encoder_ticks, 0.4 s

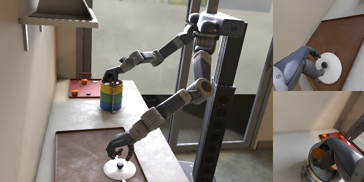R joints -9 51 -60 70 1 -79 98, 580 105 157, 23 31 -93, 89 -45 7, 23, tips 15 20 124, 14 71 125, 7 45 63, -10 43 56, -22 42 51. L joints 78 61 -59 31 85 -65 -73, 426 655 68, 0 0 -100, -98 18 0, 42, tips 15 -18 124, 24 -75 126, 6 -75 125, -9 -40 66, -21 -39 60. Torso joints 673. Base. Camera 353 1508 706, 4 -93 -37, -99 -7 9
1948,2627,1368,2844,2058,1144,3166,23,15,20,124,14,71,125,7,45,63,-10,43,56,-22,42,51,2936,2742,1380,2401,3021,1311,1214,42,15,-18,124,24,-75,126,6,-75,125,-9,-40,66,-21,-39,60,673,0,0,2048

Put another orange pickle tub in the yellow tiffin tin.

1947,2618,1364,2833,2049,1161,3173,22,15,19,124,15,72,125,7,45,63,-10,43,56,-22,42,51,2936,2742,1380,2400,3021,1312,1213,42,15,-18,124,24,-74,125,6,-75,125,-9,-40,66,-21,-39,60,674,0,0,2048
